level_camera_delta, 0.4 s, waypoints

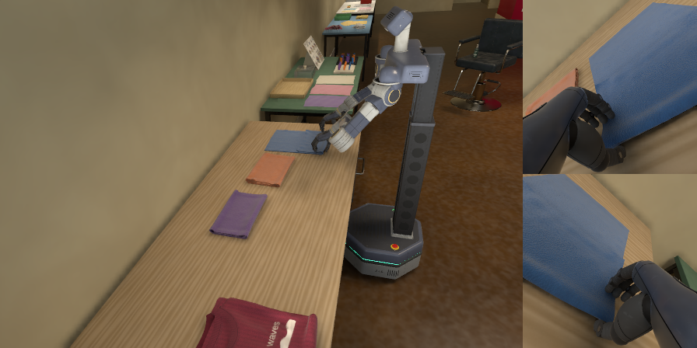R 348 955 1965, -11 99 4, -95 -12 30, 44, tips 15 18 125, 21 77 125, 4 76 125, -13 77 122, -28 79 109. L 271 954 1724, -11 99 4, 95 12 -30, 44, tips 15 -18 124, 21 -76 125, 4 -76 125, -13 -77 122, -28 -79 109. Base. Camera 1801, -5 54 84, 100 9 0

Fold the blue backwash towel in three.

R498512500500500500501t500499500i500501500m500500500r500500501l500500500 L498512500500500500501t500501500m500499501r500500500l500500500 B500500500
